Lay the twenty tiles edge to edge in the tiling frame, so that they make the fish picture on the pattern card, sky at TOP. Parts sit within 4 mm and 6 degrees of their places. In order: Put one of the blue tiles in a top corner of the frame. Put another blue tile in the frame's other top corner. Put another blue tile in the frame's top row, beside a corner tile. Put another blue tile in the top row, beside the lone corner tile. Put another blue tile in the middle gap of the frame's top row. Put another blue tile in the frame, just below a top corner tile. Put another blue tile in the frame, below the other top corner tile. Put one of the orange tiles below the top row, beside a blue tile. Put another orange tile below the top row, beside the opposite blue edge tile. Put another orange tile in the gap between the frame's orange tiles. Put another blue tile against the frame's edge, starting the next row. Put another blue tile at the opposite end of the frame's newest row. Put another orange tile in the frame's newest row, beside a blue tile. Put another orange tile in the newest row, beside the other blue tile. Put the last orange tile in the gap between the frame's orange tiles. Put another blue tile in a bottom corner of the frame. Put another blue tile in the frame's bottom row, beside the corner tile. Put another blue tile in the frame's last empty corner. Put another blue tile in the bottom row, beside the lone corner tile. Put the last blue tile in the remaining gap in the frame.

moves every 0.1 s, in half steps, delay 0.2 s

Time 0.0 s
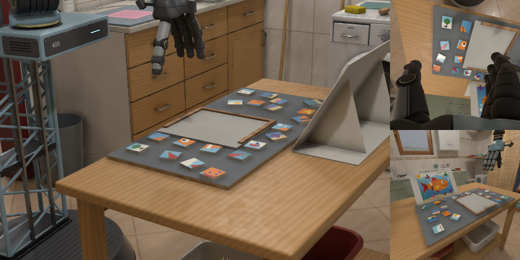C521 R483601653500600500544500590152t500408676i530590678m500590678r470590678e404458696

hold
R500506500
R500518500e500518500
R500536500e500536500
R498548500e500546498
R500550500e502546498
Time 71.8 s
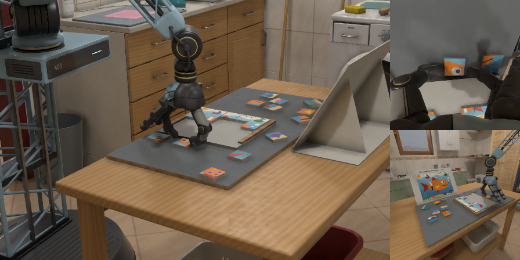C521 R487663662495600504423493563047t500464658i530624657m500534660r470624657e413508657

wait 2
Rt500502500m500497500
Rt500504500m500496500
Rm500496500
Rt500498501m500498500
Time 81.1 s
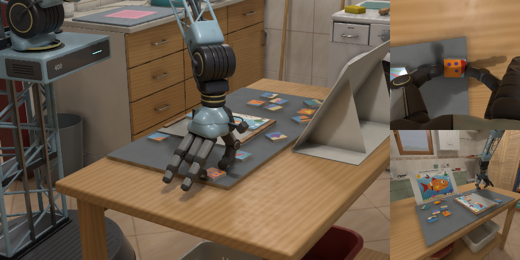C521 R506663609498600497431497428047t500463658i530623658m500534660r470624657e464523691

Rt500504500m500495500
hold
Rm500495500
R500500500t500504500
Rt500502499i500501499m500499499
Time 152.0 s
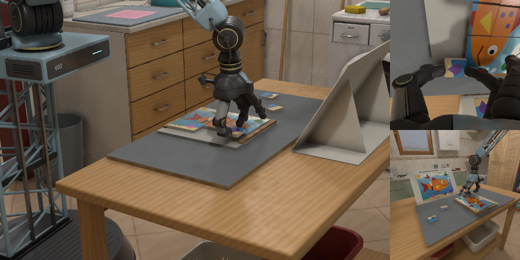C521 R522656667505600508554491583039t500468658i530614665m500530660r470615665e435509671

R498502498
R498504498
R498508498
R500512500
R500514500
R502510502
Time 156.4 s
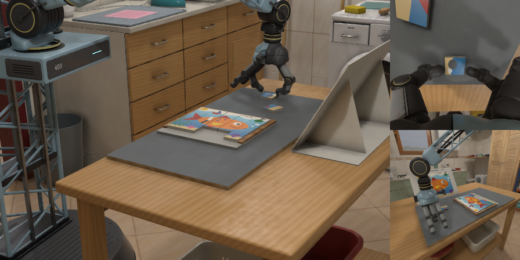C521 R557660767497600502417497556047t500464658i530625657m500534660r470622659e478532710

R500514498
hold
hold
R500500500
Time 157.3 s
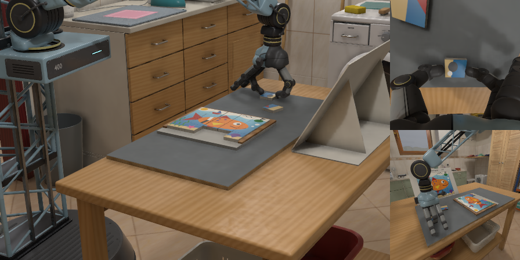C521 R557663767497600502418497556041t500466658i530625657m500530660r470621660e478533710

Rt500502499i500499501m500498499r500503497
R500500500i500496503m500497499r500501499
R498494500i500495504r500499500
R500488500i500495504r500499500
R500480500i500494505
R500474498500502500500i500494505r500502498
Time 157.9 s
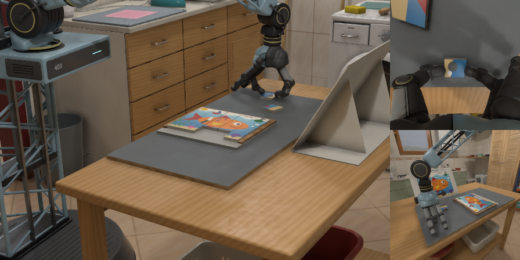C521 R557662767497600502418497556039t500467658i530620661m500530660r470616664e478532710

R494466487500506500500
R486466470500514500500
R472476443502528502500e466468460
R460490417502540502500e459466447
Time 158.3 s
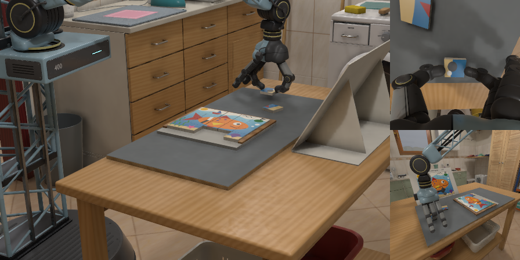C521 R556656765497600502419497559039t500467658i530615665m500530660r470613666e475527708

R449498392502548502500e448458443
R442498383502554502500e442454441
R441498377502558502500e438456444
R441500375502560502500e436458448
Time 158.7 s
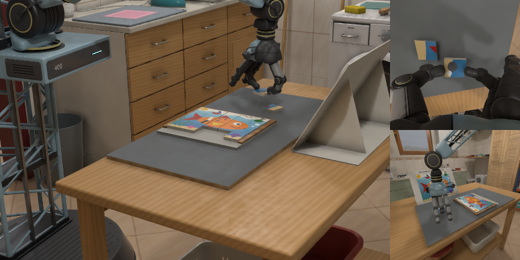C521 R546654743498600504446495584039t500467658i530614666m500530660r470613667e464518697

R441500375502558502500e437462452
R441498375502558502500e438464456
R441500375502558502500e438468458
R439500377500558502500e440472462
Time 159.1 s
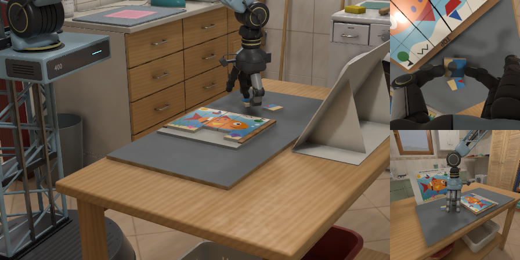C521 R533654716500600507488493599039t500467658i530614666m500530660r470613667e450509686

R439500377500556502500e441474464
R441498379502556502500
R447500390502552500500
R455500405500544500500
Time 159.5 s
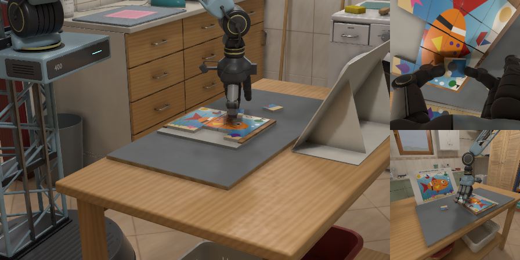C521 R521654693502600507526492596039t500467658i530614666m500530660r470613667e437504678

R467506434500530500500
R480512460500518500500
R491512481
R497508494498502502500
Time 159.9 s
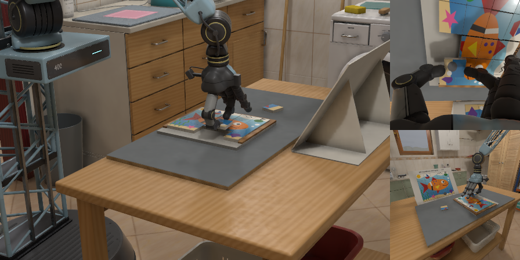C521 R513655675505600508552491585039t500467658i530614666m500530660r470613667e430502674

hold
R500500502500500500500
hold
hold
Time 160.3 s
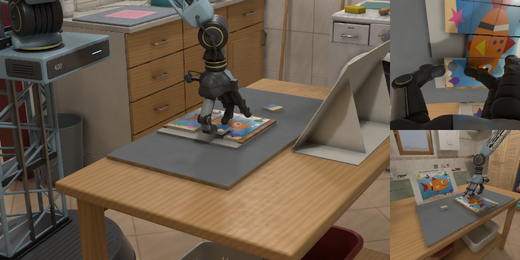C521 R512657673504600507554492584039t500467658i530614666m500530660r470613667e431503674

hold
R500508500
R498514500
R500514500
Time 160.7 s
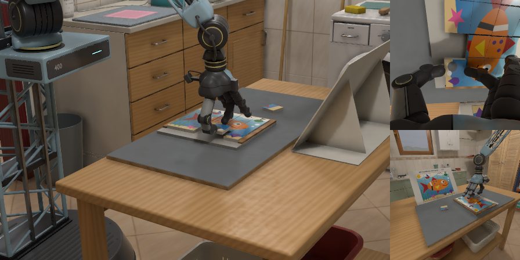C521 R512657673505600507554491584039t500467658i530614666m500530660r470613667e431503674

R502510500
R504506499
R506504501
hold
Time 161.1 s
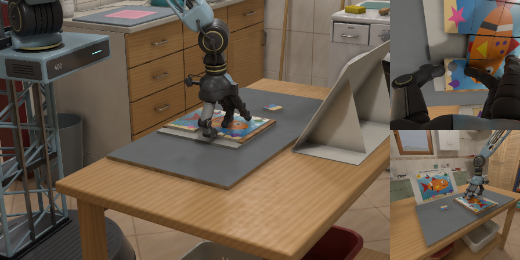C521 R512660673504600508554491584039t500467658i530614666m500530660r470613667e433505673

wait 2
Rt500501500m500499500r500503498
R500498500t500501500m500499500r500501500
R500494500t500499500m500501500
R500490500
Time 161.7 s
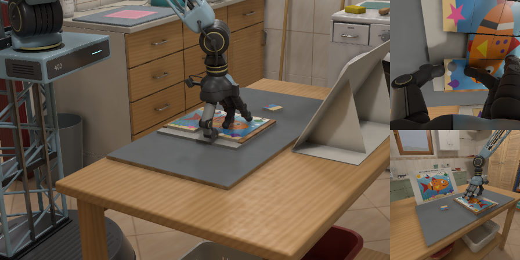C521 R513660673505600507554491584039t500467658i530614666m500529660r470614666e433505673

R500482500t500498500i500501500m500503500r500499501
R500476502t500496500i500504497m500504500r500504497
R505478509500494500500t500497500i500506495m500504500r500507494
R515484522500486500500t500499500r500507494
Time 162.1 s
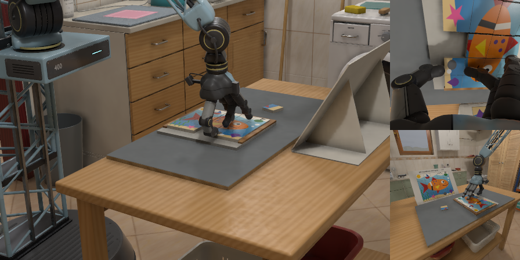C521 R513656674505600507554491584043t500465658i530616664m500532661r470614666e431503674

R532492542500474500500i500509492r500509492
R547498562500462502500i500509492r500509492
R559500581498452502500r500509492
R565500590498446500500i500505496r500505496
